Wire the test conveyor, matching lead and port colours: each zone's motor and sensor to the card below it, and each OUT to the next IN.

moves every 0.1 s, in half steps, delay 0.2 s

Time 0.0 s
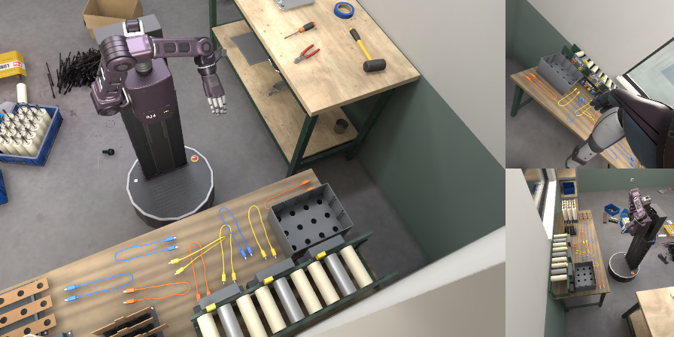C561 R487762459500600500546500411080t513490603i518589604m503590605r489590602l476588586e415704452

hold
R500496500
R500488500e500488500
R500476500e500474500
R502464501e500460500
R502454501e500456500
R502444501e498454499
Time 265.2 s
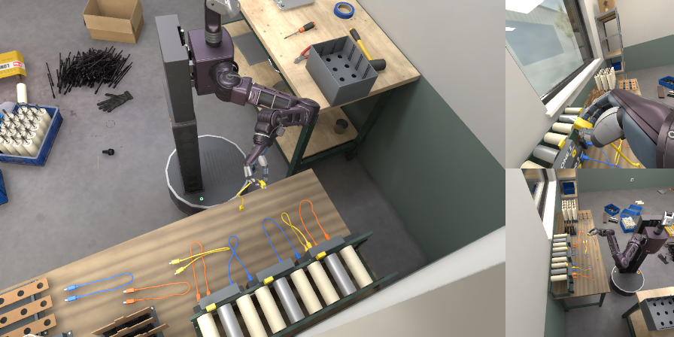C561 R525755377537553424410500457010t513527604i520550605m504550605r491535547l482535543e569771462

hold
hold
hold
hold
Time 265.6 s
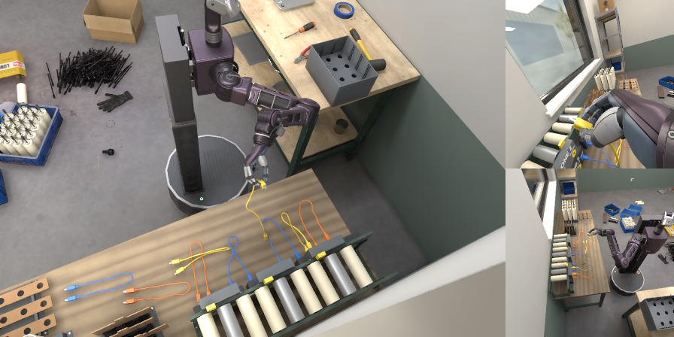C561 R525755377537553424410500457010t512527604i520550605m504550605r491536547l482535543e569771462

hold
hold
hold
hold
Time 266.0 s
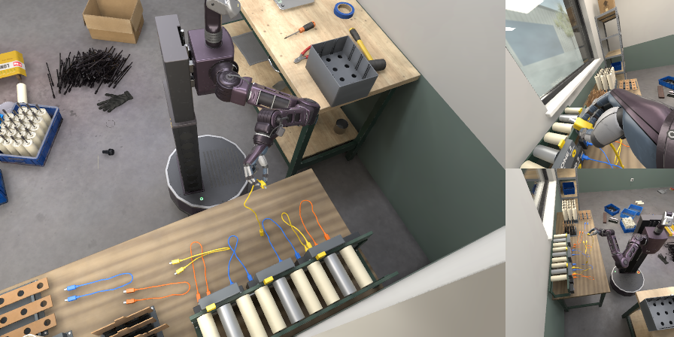C561 R525755377537553424410500457010t512527604i520550605m504550605r491536547l482535543e569771462

hold
hold
hold
hold
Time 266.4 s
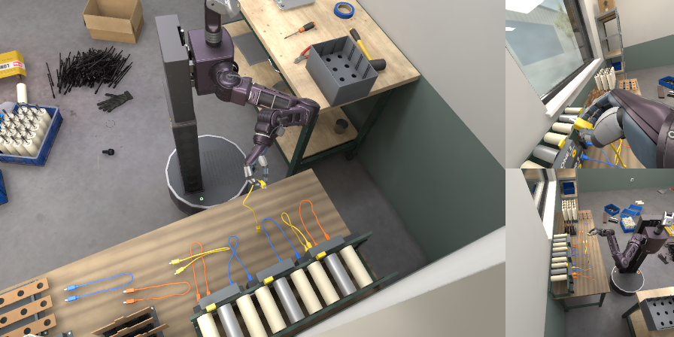C561 R525755377537553424410500457010t512527604i520550605m504550605r491536547l482535543e569771462

hold
hold
hold
hold
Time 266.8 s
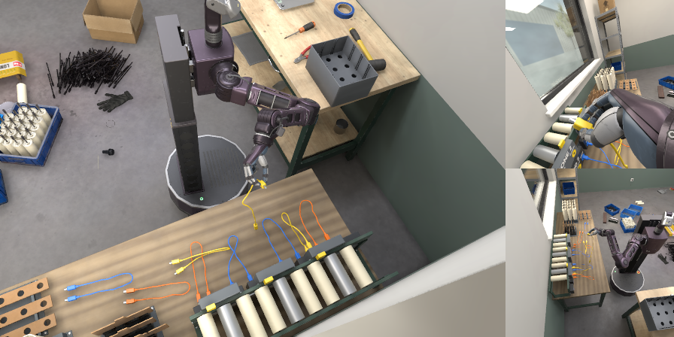C561 R525755377537553424410500457010t512527604i520550605m504550605r491536547l482535543e569771462

hold
hold
hold
hold
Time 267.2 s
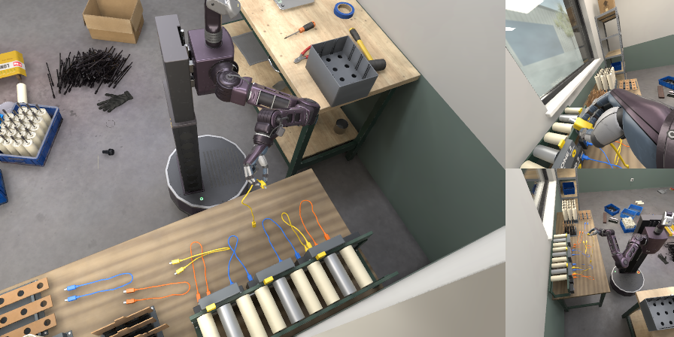C561 R525755377537553424410500457010t512527604i520550605m504550605r491536547l482535543e569771462

hold
hold
hold
hold
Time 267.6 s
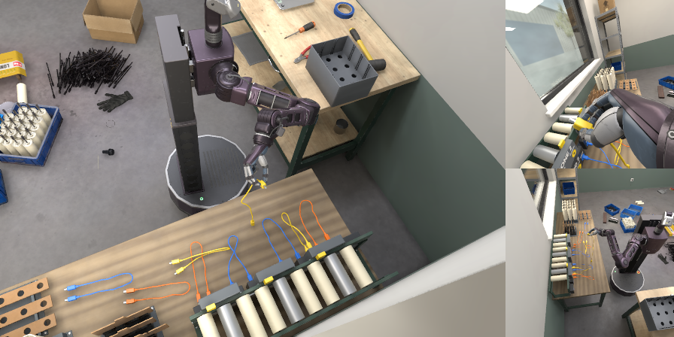C561 R525755377537553424410500457010t512527604i520550605m504550605r491536547l482535543e569771462

hold
hold
hold
hold
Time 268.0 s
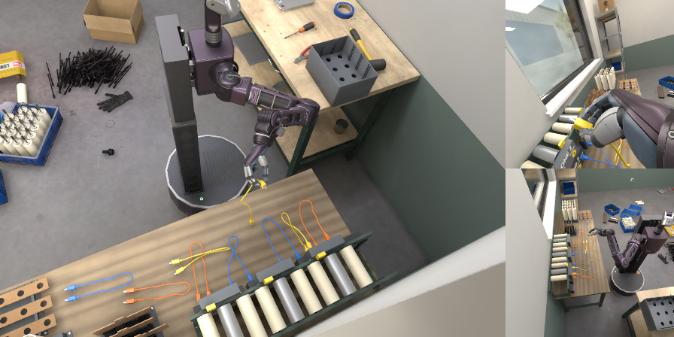C561 R525755377537553424410500457010t512527604i520550605m504550605r491536547l482535543e569771462

hold
hold
R505498510502502501500
R512498516504504501500
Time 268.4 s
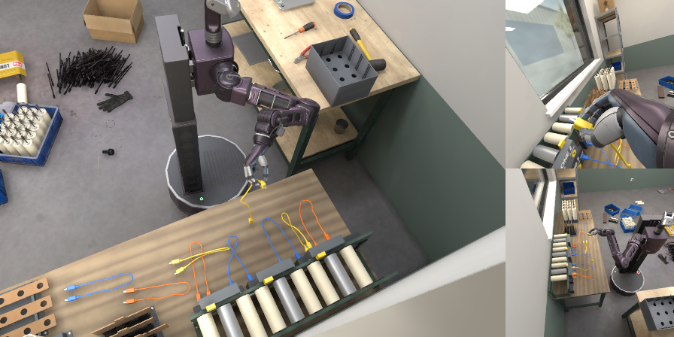C561 R525755377537553424410500457010t512527604i520550605m504550605r491536547l482535543e569771462

R521498526507506504500
R524498529509508505500e509494537
R526498530509508505500t501512496i499495498m501493496e512480548
R524496529510508503500
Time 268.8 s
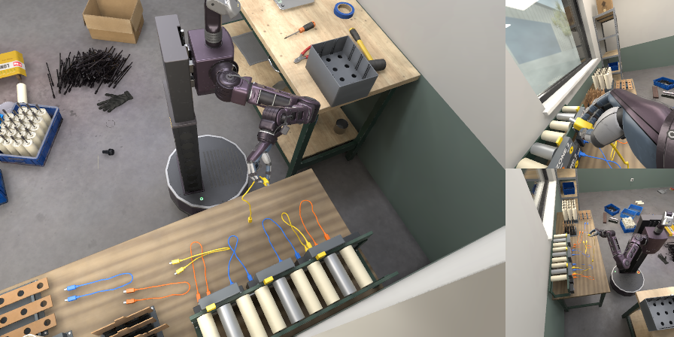C561 R528755381533556424409500459010t512527604i520550605m504550605r491536547l482535543e570771465

R526496530510508503500
R526498530511508504500m499493497e506494533
R527500532511508504500
R527498532511508504500
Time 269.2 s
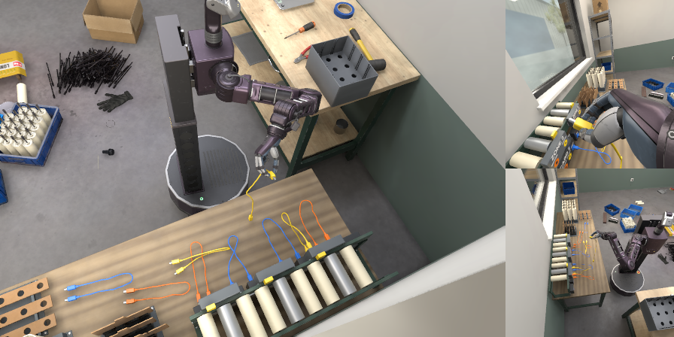C561 R534755387527563427406500466010t512527604i520550605m506550605r491536547l482535543e572769475

R526498530510508503500
R523498526510508503500
R518498523508506502500
R513498517506504502500
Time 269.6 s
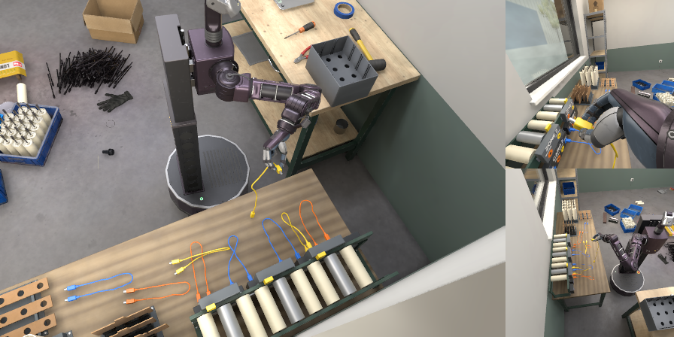C561 R539755392522568430404500470010t512527604i520550605m505550605r491536547l482535543e572769479

R505498510
R501498504
hold
Rt502512496m500492496
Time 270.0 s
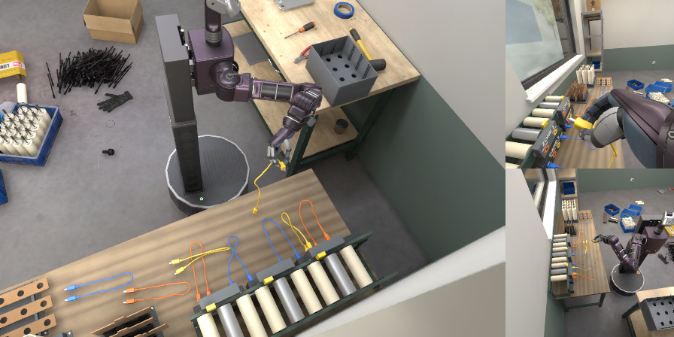C561 R542755395519571432404500473010t512527604i520550605m505550605r491536547l482535543e572769481

hold
hold
hold
hold
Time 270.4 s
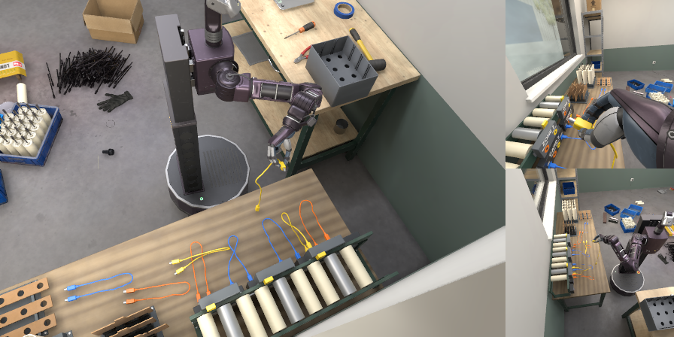C561 R542755395519571432404500473010t512527604i520550605m506550605r491536547l482535543e572769481

R496500501
hold
hold
R499498504
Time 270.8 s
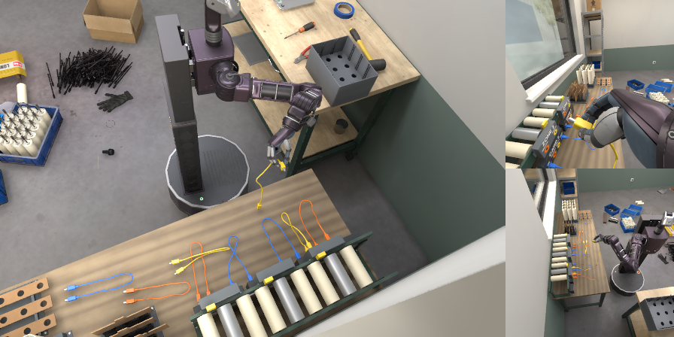C561 R541755395519571432404500473010t513527604i520550605m506550604r491536547l482535543e572769481

hold
hold
B499499502
B492496512
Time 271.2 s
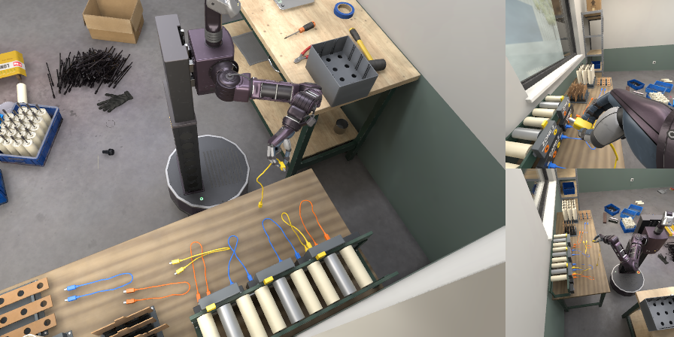C561 R541755395519571432404500473010t513527604i520550605m506550604r491536547l482535543e572769481

B480491529
B467484546
B459480558
B456478563
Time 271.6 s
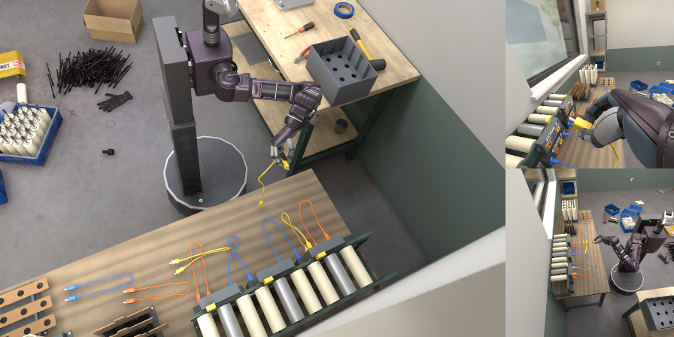C561 R545755396522571433405499468010t513527604i520550605m506550604r491536547l482535543e571769482

B459479560
B466483549
B478489533
Rt502513496 B491496514
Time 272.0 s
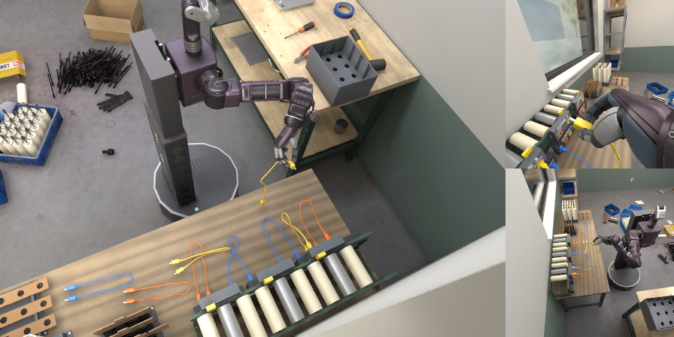C561 R549755396534571438412500452010t513527604i520550605m506550604r491536547l482535543e562769487

hold
hold
hold
hold
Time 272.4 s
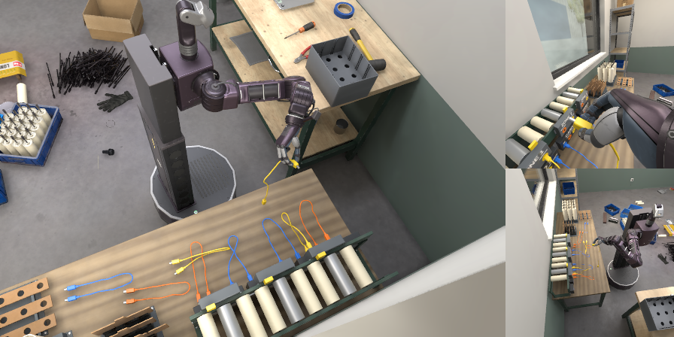C561 R551755398536571439414500448010t513527604i520550605m506550604r491536547l482535543e559769489

hold
hold
hold
hold
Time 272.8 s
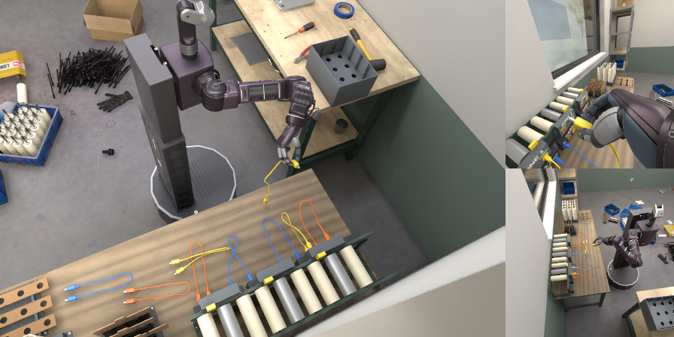C561 R551755397536571439414500448010t513527604i520550605m506550604r491536547l482535543e559769489

hold
R497500501
R497502501
hold
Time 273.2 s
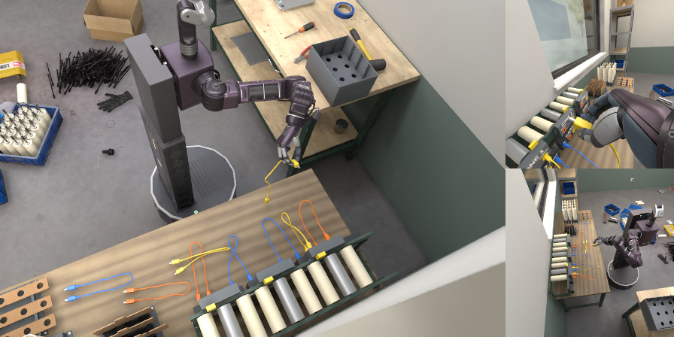C561 R551755398536571439414500448010t513527604i520550605m506550604r491536547l482535543e559769489

hold
hold
hold
hold
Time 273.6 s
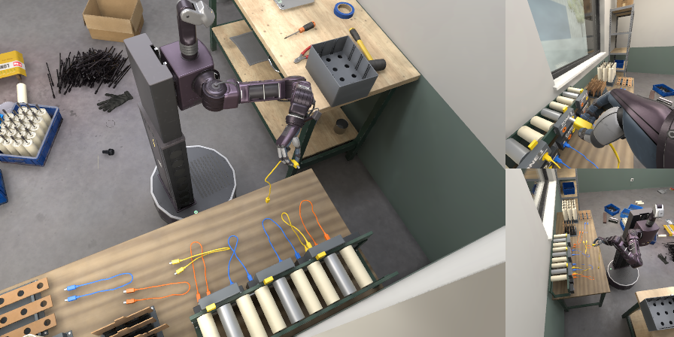C561 R551756398536571439414500448010t513527604i520550605m506550604r491536547l482535543e559769489

hold
R499498504500504500500i499496499m498492497
R502496507500508500500e499494508
R511496512500512500500e498490514
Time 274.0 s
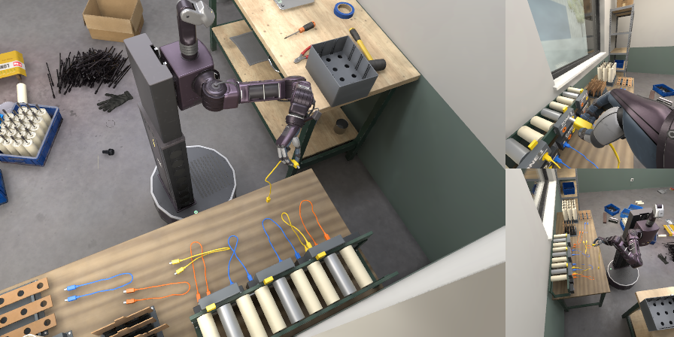C561 R551756398536571439414500449010t513527604i520550605m506550604r491536547l482535543e559769489

R520500515500512500500e498494512
R524508516500514500500e498502512
R523518514500514500500e498502514
R515512511500512500500e497498516
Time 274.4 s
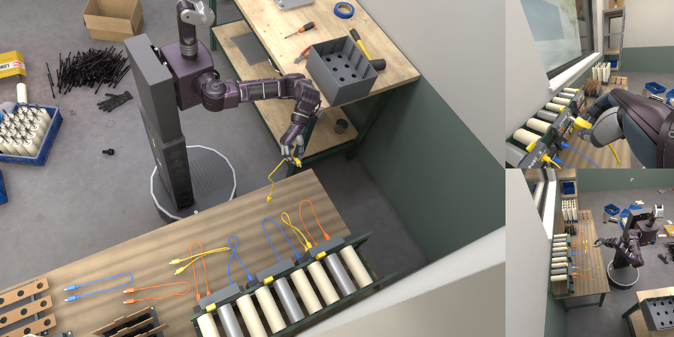C561 R555756400530571436410500457010t513527604i519551605m504549605r491536547l482535543e558769491

R507504511500510500500e499496508
R509498511501510498500e501494503
R519500513501512498500
R525508514500514500500
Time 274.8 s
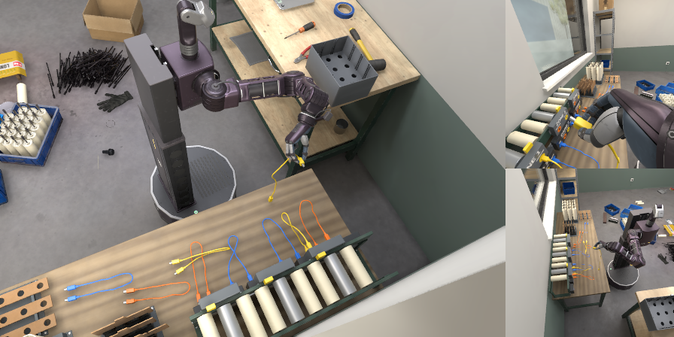C561 R558758402526571434407500463010t513527604i519551605m504549605r491536547l482535543e558768493

R520522511500514500500t500513496m500493497e500500506
R490544492500508500500
R456560473
R430564456
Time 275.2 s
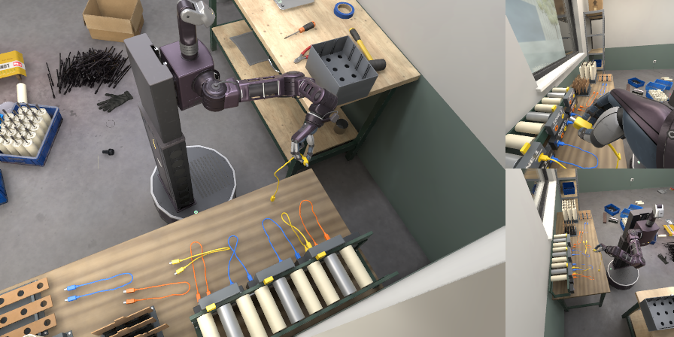C561 R562761403520571432404500472010t513527604i519551605m505549605r491536547l482535543e558769494

R420558449t500515495i499494498m500492496
R417558446t500517494i499493498m500491496
R420560449t500519493i499492497m500490495e506526468
R423564452e506526462
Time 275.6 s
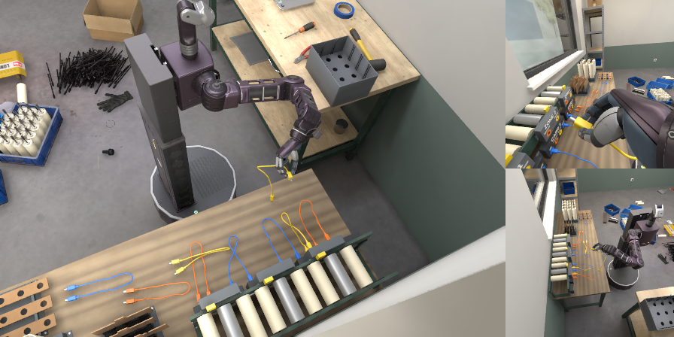C561 R546776393520571432404500472010t513527604i519551605m505550605r491536547l482535543e558775491

R425568452e505524458
R426572455
R428574456
R433576453
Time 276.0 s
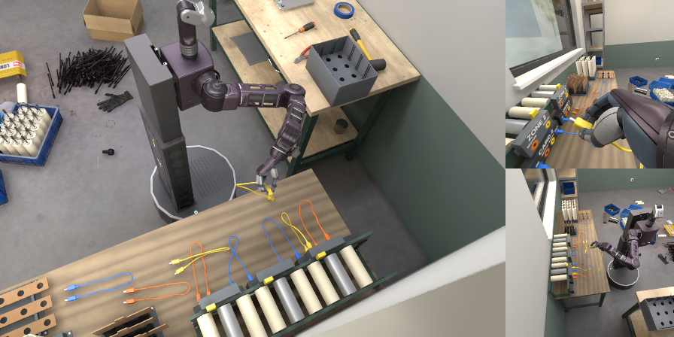C561 R533788384520571432404500472010t512527604i519550605m505550605r491536547l482535543e559779486

R440578451504500501500
R453584449506498502500
R469588448510496503500
R490592446513492504500
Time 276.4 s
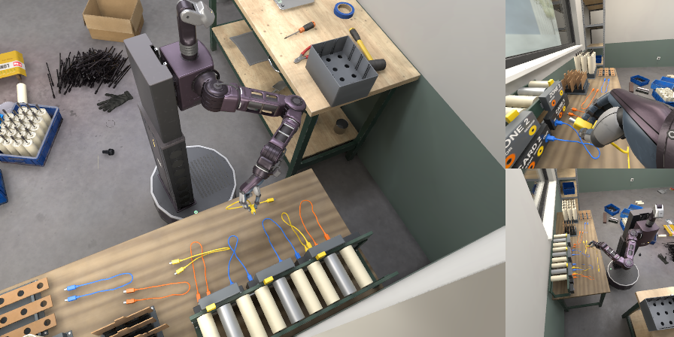C561 R520804374519572433404500472010t512527604i519550605m505550605r491536547l482535543e559784475

R507592447515490505500
R519592447517490506500
R524592447519490506500
R526592447519490506500
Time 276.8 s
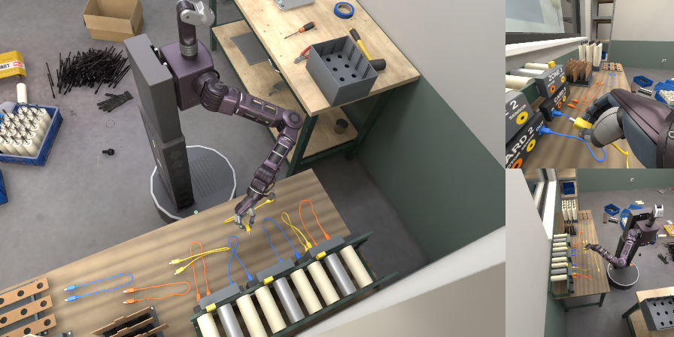C561 R519824363520578441406499467010t512527604i519550605m505550605r491536547l482535543e556791462

R526592447517490506500
R526588447516490507500
R526582445515490507500
R526562445511494506500
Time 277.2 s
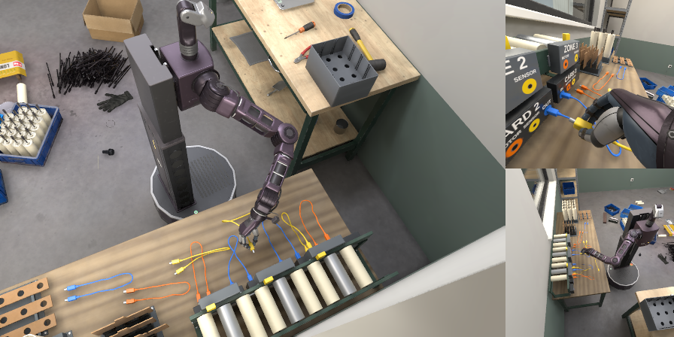C561 R525846351520587455408500460010t512527604i519550605m505550605r491536547l482535543e550798447

R526542447506496502500
R523522455
R519510466
R511504480
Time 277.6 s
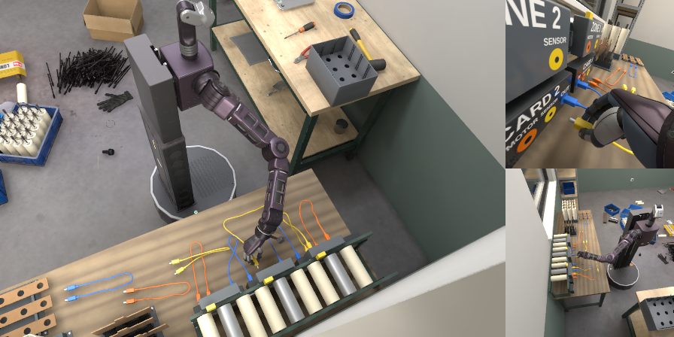C561 R530856340519590460410500457010t512527604i519550605m505550605r491536547l482535543e542803435

R504500495t501513496i500497499m499492496
hold
hold
hold
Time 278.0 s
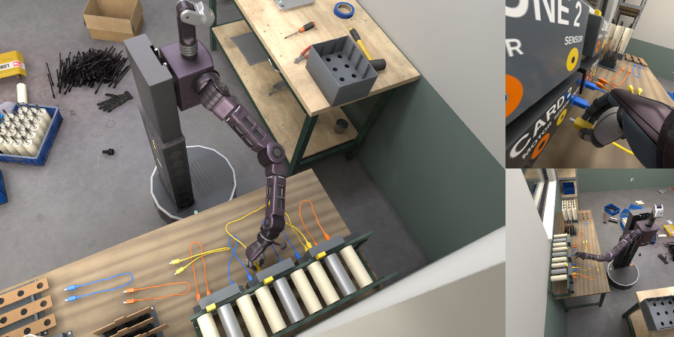C561 R532857337519590460410500457010t512527604i520551605m505550605r491536547l482535543e540803432

hold
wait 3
R506500496507496504500
R508498488513494506500
R507496485
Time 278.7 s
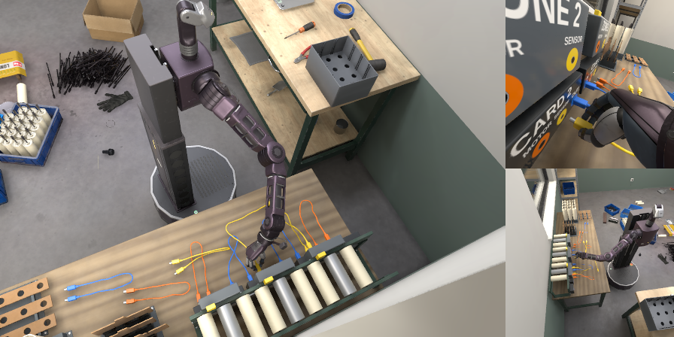C561 R532857337519590461410500456010t512527604i520551605m505549605r491536547l482535543e539803431

R506496489504498501500
R504498493
R504498495
hold
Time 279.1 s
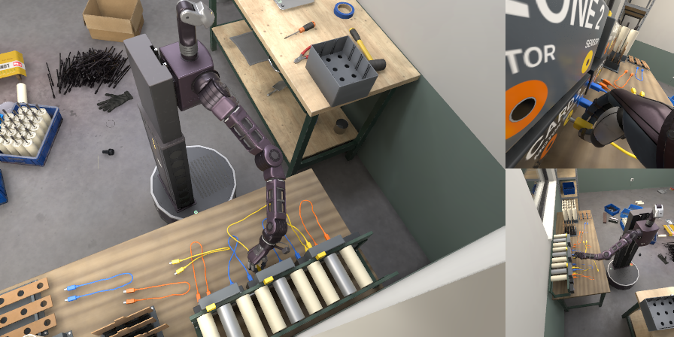C561 R534857334518592466411500454010t512527604i520551605m505549605r491536547l482535543e537801427

hold
Rt500515495i499495499
Rt500514495
R499498502t501516494i499494498m500491496
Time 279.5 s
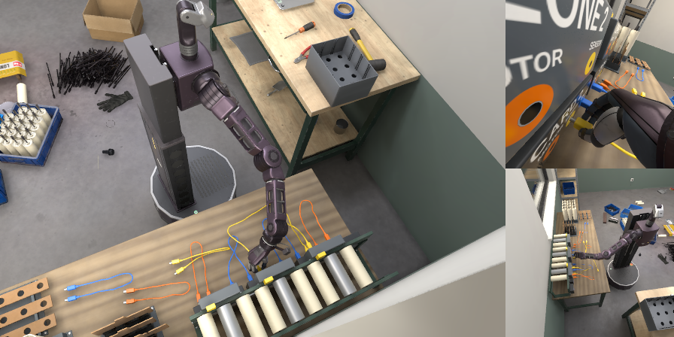C561 R534857334518592466411500454010t512527604i520551605m505549605r491536547l482535543e536801426

R502498501t502524489i499490496m500487493
R505500497498500499500t502525489i499489496
R509500492494500498500t502526489m499486493
R512502489493500496500i498489496
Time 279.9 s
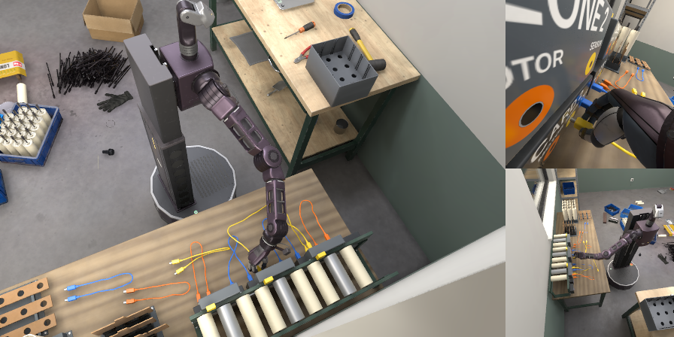C561 R534856333518592466411500454009t512528604i520550605m506550605r491536547l482535543e536801426

R513502487491500495500
R512502489491498495500
R512500489491498495500t505525489
R512502489
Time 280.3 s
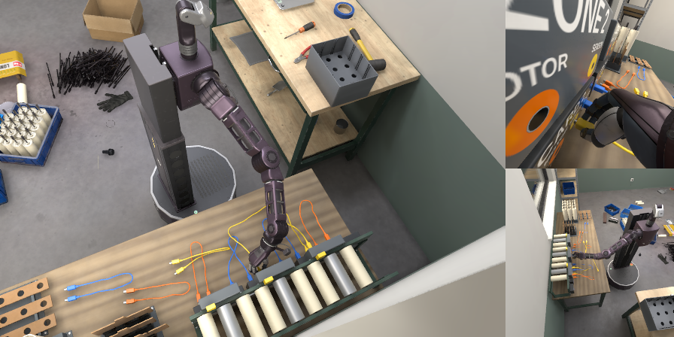C561 R535856332520590461411500455009t509528604i519550605m504550605r491536547l482535543e534802425

R509502492i498487495m500487494
hold
hold
R506502502t503513496i500493498m501493497
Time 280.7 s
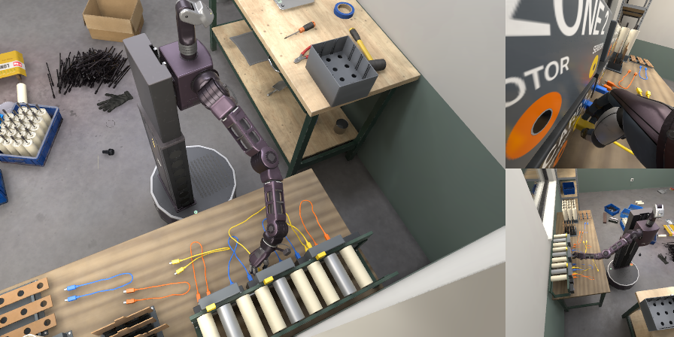C561 R535856331521589459411500455009t509529603i519551605m503550605r491536547l482535543e534803424

R502502507t501500500i501500500m501500500
R502502507t500498500i500502500m500502500
R502498507t500496500i500504500m500504500
R501486509498500499500t499496500
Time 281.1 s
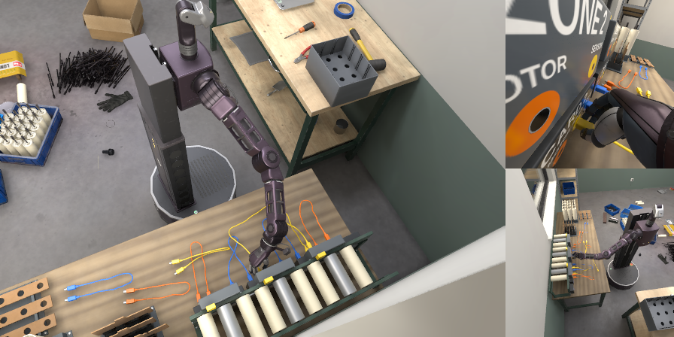C561 R535857331521589459411500454012t510527604i520553606m504552605r491536547l482535543e535803426

R495474515
R486464529
R479462544
R471464562t502499500m501500500r500500501l500500502
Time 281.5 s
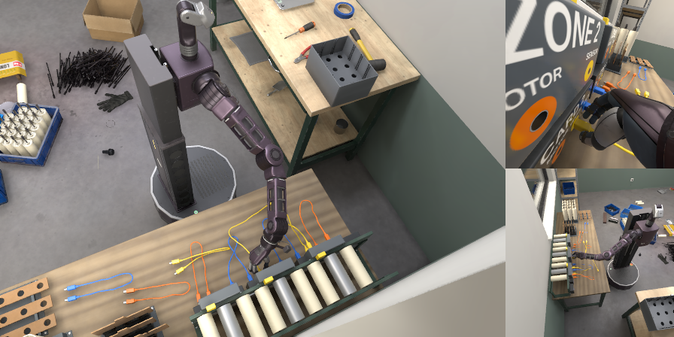C561 R535854333521588458411500454019t509524604i519555605m503555605r491536547l482535543e538802428

R462470578r500498505l500498504
R457472587500500500500t503499501m501501500r500499504l501497504
R454472588i500501500m501501500r500499506l501498504e536480571
R454474588l500500502e526488567
